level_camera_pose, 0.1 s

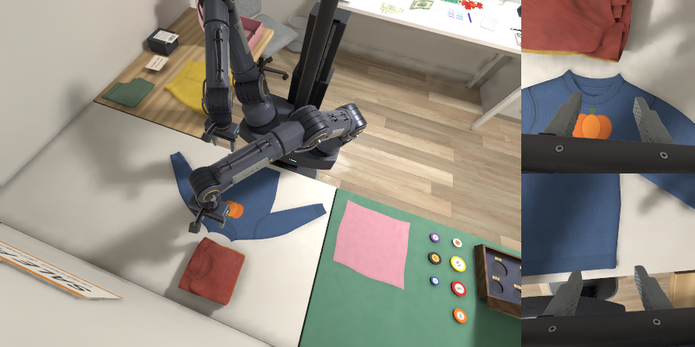R -94 730 522, 0 100 0, -93 0 36, 60. L -116 756 238, -4 99 -10, -93 0 36, 60. Base. Camera 864, 5 87 48, 100 -6 0
R476683380500600500407500536060 L471689310496599490407500536060 B500500500

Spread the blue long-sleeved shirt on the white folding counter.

R480692382501600500407501536053 L466695314498600495407500536053
